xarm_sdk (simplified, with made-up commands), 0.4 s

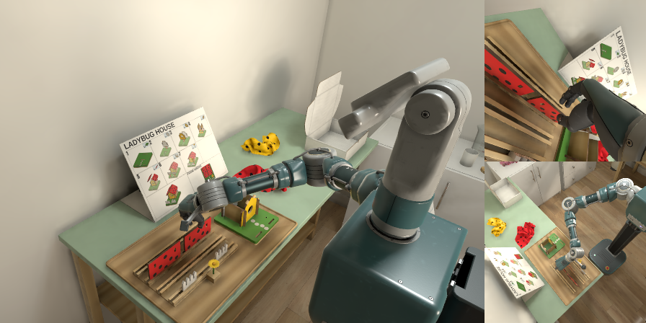R 603 -132 107, 1 -31 -95, 100 2 0, 20, tips 15 29 124, 24 64 125, 6 65 125, -10 40 66, -22 39 60. Base. Camera -3 489 903, 49 -68 -54, -78 -62 7
arm.set_servo_cartesian([603.2, -132.5, 107.4, -179.9, 18.4, 91.3])
arm.set_gripper_position(179)
arm.move_thumb(14.8, 29.4, 124.4)
arm.move_index(23.8, 64.4, 125.5)
arm.move_middle(6.2, 64.8, 125.1)
arm.move_ring(-9.5, 40.4, 65.8)
arm.move_little(-21.5, 39.1, 59.7)
base.move(0.0, 0.0, 0.0)

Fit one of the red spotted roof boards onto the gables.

arm.set_servo_cartesian([605.1, -143.9, 77.7, -179.6, 17.7, 91.3])
arm.set_gripper_position(141)
arm.move_thumb(14.8, 32.7, 123.9)
arm.move_index(23.8, 62.8, 125.5)
arm.move_middle(6.2, 63.3, 125.1)
arm.move_ring(-9.5, 40.6, 65.8)
arm.move_little(-20.6, 39.4, 60.0)
base.move(0.1, 0.0, 0.0)
